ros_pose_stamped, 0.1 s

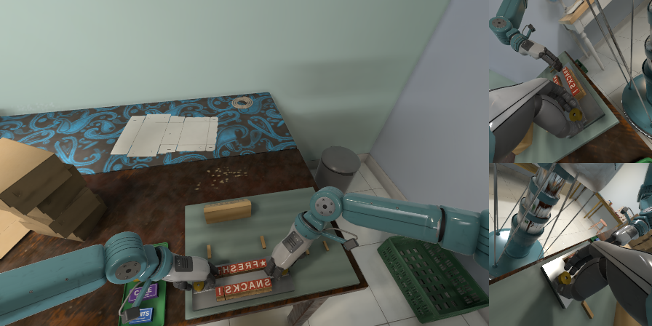R 326 -155 805, 1 0 -100, -37 93 0, 30, tips 15 24 124, 23 69 125, 7 69 126. L 326 68 803, -1 1 -100, -7 100 1, 30, tips 15 -24 124, 24 -69 125, 7 -69 125. Base. Camera 129 -14 1422, 69 -12 -72, -18 -98 0
right_pose: {position: {x: 0.3258, y: -0.1546, z: 0.8053}, orientation: {x: -0.189, y: 0.982, z: -0.002, w: 0.002}}
right_gripper: {position: 0.0298}
right_thumb: {thumb_x: 0.0149, thumb_y: 0.0243, thumb_z: 0.1242}
right_index: {index_x: 0.0235, index_y: 0.0691, index_z: 0.1252}
right_middle: {middle_x: 0.0065, middle_y: 0.0691, middle_z: 0.1255}
left_pose: {position: {x: 0.3261, y: 0.0676, z: 0.8035}, orientation: {x: 0.035, y: -0.999, z: -0.004, w: 0.002}}
left_gripper: {position: 0.0296}
left_thumb: {thumb_x: 0.0150, thumb_y: -0.0245, thumb_z: 0.1241}
left_index: {index_x: 0.0242, index_y: -0.0694, index_z: 0.1254}
left_middle: {middle_x: 0.0069, middle_y: -0.0689, middle_z: 0.1253}
base: {forward: 0.0000, left: 0.0000, turn_left: 0.000}

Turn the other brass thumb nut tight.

right_pose: {position: {x: 0.3256, y: -0.1534, z: 0.8051}, orientation: {x: -0.394, y: 0.919, z: 0.000, w: -0.002}}
right_gripper: {position: 0.0294}
right_thumb: {thumb_x: 0.0154, thumb_y: 0.0245, thumb_z: 0.1243}
right_index: {index_x: 0.0235, index_y: 0.0692, index_z: 0.1252}
right_middle: {middle_x: 0.0065, middle_y: 0.0686, middle_z: 0.1255}
left_pose: {position: {x: 0.3259, y: 0.0660, z: 0.8035}, orientation: {x: 0.242, y: -0.970, z: -0.003, w: -0.001}}
left_gripper: {position: 0.0294}
left_thumb: {thumb_x: 0.0149, thumb_y: -0.0248, thumb_z: 0.1241}
left_index: {index_x: 0.0242, index_y: -0.0695, index_z: 0.1254}
left_middle: {middle_x: 0.0068, middle_y: -0.0685, middle_z: 0.1254}
